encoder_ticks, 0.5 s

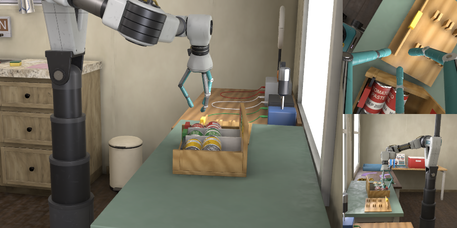R joints 70 29 -90 118 72 -70 88, 454 84 125, -2 34 -94, 100 0 -3, 40, tips 0 -27 199, 22 13 200, -23 13 200. Torso joints 497. Base. Camera 615 -1497 441, -16 96 -21, 99 17 1
2849,2381,1019,3385,2867,1257,3054,40,0,-27,199,22,13,200,-23,13,200,497,0,0,2048

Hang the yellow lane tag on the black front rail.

2821,2205,996,3246,2794,1278,3125,40,0,-27,199,22,13,200,-23,13,200,497,0,0,2048
